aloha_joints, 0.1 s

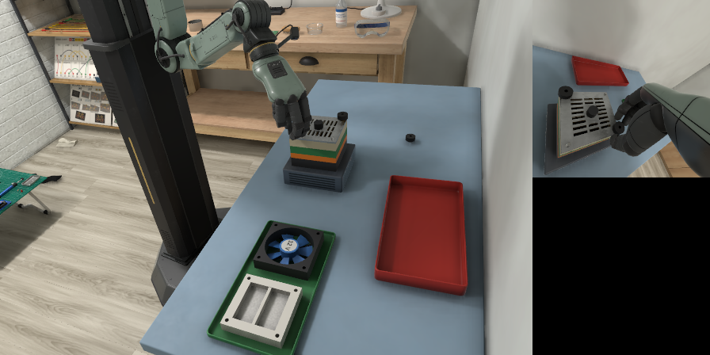R joints 11 -10 128 -15 -84 23, 470 -109 154, 0 1 -100, 80 -59 0, 30, tips 20 32 149, 31 81 150, 8 81 150, -13 48 79. Torso joints 770. Camera 876 -818 623, -46 66 -60, 86 50 -12
[0.188, -0.179, 2.237, -0.258, -1.465, 0.399, 0.26, 0.020, 0.032, 0.149, 0.031, 0.081, 0.150, 0.008, 0.081, 0.150, -0.013, 0.048, 0.079, 0.770]

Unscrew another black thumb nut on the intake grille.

[0.076, -0.131, 2.194, -0.466, -1.597, 0.713, 0.26, 0.019, 0.032, 0.149, 0.031, 0.081, 0.150, 0.008, 0.081, 0.150, -0.013, 0.048, 0.080, 0.770]
